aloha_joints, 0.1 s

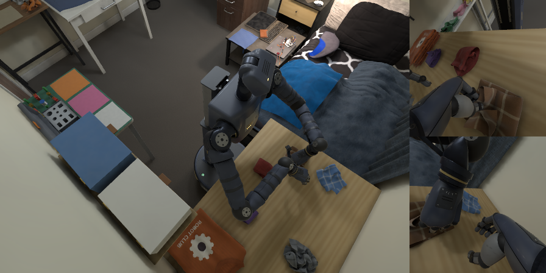R joints 61 31 -85 117 28 -71 62, 472 -3 97, 6 3 -100, 88 46 6, 46, tips 15 16 124, 21 77 125, 4 77 125, -13 78 121, -28 79 109. L joints 34 28 -46 100 67 -97 -73, 427 120 24, 13 20 -97, 53 81 24, 0, tips 14 -42 125, 21 -53 126, 4 -52 126, -12 -47 122, -28 -49 109. Torso joints 721. Base. Camera 301 -566 1310, -29 33 -90, 79 62 -3
[0.596, 0.494, -0.803, 1.737, 1.164, -1.694, -1.273, 0.00, 0.014, -0.042, 0.125, 0.021, -0.053, 0.126, 0.004, -0.052, 0.126, -0.012, -0.047, 0.122, -0.028, -0.049, 0.109, 1.066, 0.540, -1.475, 2.045, 0.496, -1.243, 1.084, 0.48, 0.015, 0.016, 0.124, 0.021, 0.077, 0.125, 0.004, 0.077, 0.125, -0.013, 0.078, 0.121, -0.028, 0.079, 0.109, 0.721, 0.000, 0.000, 0.000]

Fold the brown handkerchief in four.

[0.610, 0.484, -0.819, 1.728, 1.166, -1.708, -1.302, 0.00, 0.020, -0.078, 0.107, 0.019, -0.032, 0.117, 0.005, -0.042, 0.120, -0.012, -0.048, 0.122, -0.028, -0.049, 0.109, 1.066, 0.540, -1.475, 2.045, 0.496, -1.243, 1.084, 0.48, 0.015, 0.016, 0.124, 0.021, 0.076, 0.125, 0.004, 0.077, 0.125, -0.013, 0.078, 0.121, -0.028, 0.079, 0.109, 0.721, 0.000, 0.000, 0.000]
